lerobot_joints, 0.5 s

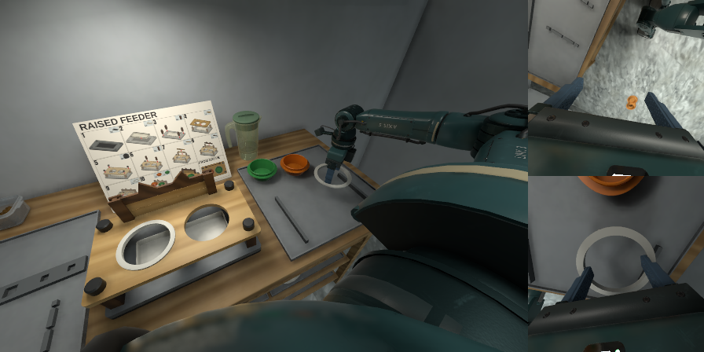R joints 67 89 -82 92 -91 76 -16, 364 -547 86, -1 -1 -100, 33 -94 1, 84. L joints 108 105 -79 132 106 -113 131, 238 411 277, 1 0 -100, -98 -18 -1, 110. Torso joints 400. Base. Head -36 42. Camera 97 -50 534, 60 -44 -67, -59 -81 0
{"right_j1.pos": 67.3, "right_j2.pos": 89.1, "right_j3.pos": -81.5, "right_j4.pos": 91.9, "right_j5.pos": -91.5, "right_j6.pos": 76.2, "right_j7.pos": -16.5, "right_grip.pos": 77, "left_j1.pos": 107.5, "left_j2.pos": 104.6, "left_j3.pos": -79.1, "left_j4.pos": 132.4, "left_j5.pos": 106.1, "left_j6.pos": -113.0, "left_j7.pos": 130.8, "left_grip.pos": 100, "t1.pos": 399.8, "forward.pos": 0.0, "left.pos": 0.0, "turn_left.pos": 0.0, "pan.pos": -36.3, "tilt.pos": 42.0}

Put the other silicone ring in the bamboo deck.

{"right_j1.pos": 69.7, "right_j2.pos": 84.2, "right_j3.pos": -76.1, "right_j4.pos": 107.7, "right_j5.pos": -94.1, "right_j6.pos": 85.4, "right_j7.pos": 4.0, "right_grip.pos": 89, "left_j1.pos": 107.5, "left_j2.pos": 104.6, "left_j3.pos": -79.1, "left_j4.pos": 132.4, "left_j5.pos": 106.1, "left_j6.pos": -113.0, "left_j7.pos": 130.8, "left_grip.pos": 100, "t1.pos": 399.8, "forward.pos": 0.1, "left.pos": 0.2, "turn_left.pos": 0.0, "pan.pos": -36.3, "tilt.pos": 42.0}
